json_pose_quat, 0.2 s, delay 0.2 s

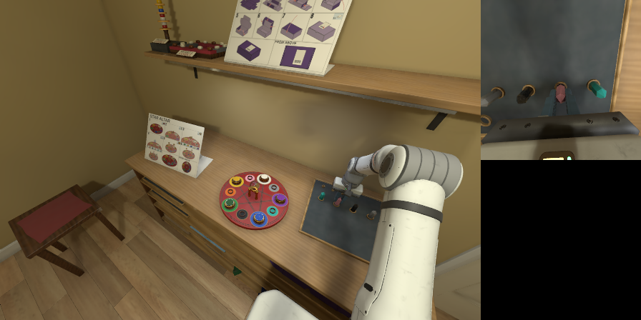R 683 71 47, 1 0 -100, -9 100 0, 17. Base. Camera -5 197 743, 63 42 -65, 55 -83 0
{"arm": {"position": [0.683, 0.071, 0.047], "rotation": [0.004, -0.043, 0.999, -0.001], "gripper": 0.017}, "base": [0.000, 0.000, 0.000]}

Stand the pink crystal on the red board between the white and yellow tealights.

{"arm": {"position": [0.678, 0.094, 0.101], "gripper": 0.000}}
